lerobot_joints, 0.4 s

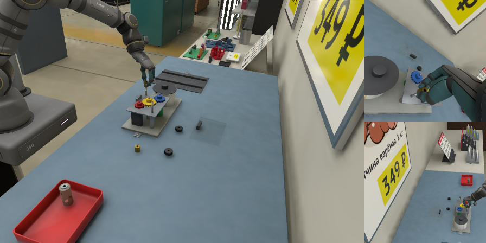R joints -42 24 14 93 -47 67 105, 413 307 132, 0 1 -100, 87 -49 0, 8, tips 12 27 104, 18 45 105, 4 50 105. Torso joints 532. Base. Camera 759 -486 528, -20 81 -55, 95 29 9
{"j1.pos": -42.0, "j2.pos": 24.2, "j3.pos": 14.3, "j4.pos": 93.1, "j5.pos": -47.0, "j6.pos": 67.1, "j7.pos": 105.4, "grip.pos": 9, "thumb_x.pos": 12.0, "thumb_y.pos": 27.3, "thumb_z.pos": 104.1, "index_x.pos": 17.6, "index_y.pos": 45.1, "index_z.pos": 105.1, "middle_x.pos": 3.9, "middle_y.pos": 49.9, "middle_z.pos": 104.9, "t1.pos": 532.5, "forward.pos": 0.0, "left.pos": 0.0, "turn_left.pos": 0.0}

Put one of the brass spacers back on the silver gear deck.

{"j1.pos": -42.8, "j2.pos": 27.3, "j3.pos": 13.3, "j4.pos": 95.5, "j5.pos": -49.2, "j6.pos": 63.2, "j7.pos": 109.7, "grip.pos": 0, "thumb_x.pos": 13.5, "thumb_y.pos": 32.8, "thumb_z.pos": 102.6, "index_x.pos": 17.6, "index_y.pos": 41.1, "index_z.pos": 103.6, "middle_x.pos": 4.1, "middle_y.pos": 47.0, "middle_z.pos": 103.7, "t1.pos": 532.5, "forward.pos": -0.2, "left.pos": 0.0, "turn_left.pos": 0.0}
